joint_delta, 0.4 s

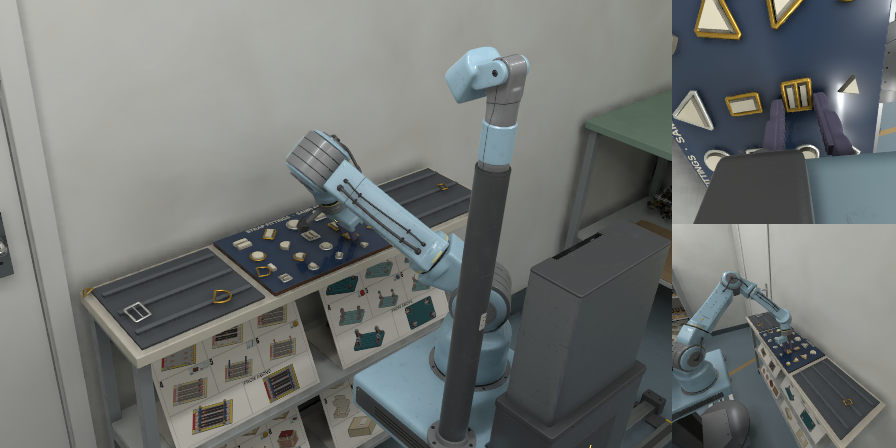R joints -38 53 -58 107 19 46 48, 556 -78 870, 0 -40 -92, -100 1 0, 30. Torso joints 478. Base. Camera -662 1002 1847, 65 -56 -51, -64 -77 3

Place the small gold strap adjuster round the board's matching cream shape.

R502502503501504496500490
